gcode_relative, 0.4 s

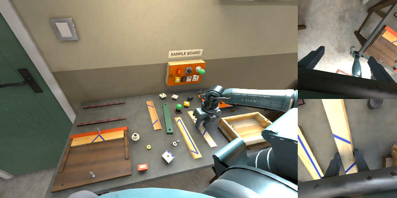R 311 -466 13, 0 0 -100, -29 -96 0, 34. L 458 349 288, 0 0 -100, 0 -100 0, 110. Base. Head -28 39. Camera 105 -41 508, 68 -37 -63, -48 -88 0

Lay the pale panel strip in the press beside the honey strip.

T1 G91 G1 X-1.8 Y2.1 Z36.9 A0.0 B0.0 C0.3 S0.3
